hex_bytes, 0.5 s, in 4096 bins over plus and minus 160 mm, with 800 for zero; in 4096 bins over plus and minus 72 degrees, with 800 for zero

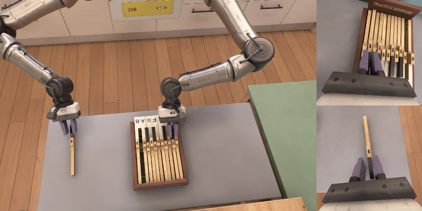R -322 824 320, 13 68 -72, -98 0 -18, 23. L 78 790 302, 8 68 -73, -99 0 -11, 10. Camera 871, 3 88 47, 100 -3 0

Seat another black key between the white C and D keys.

7D1801833800800800C237C37FE835800800800FFF
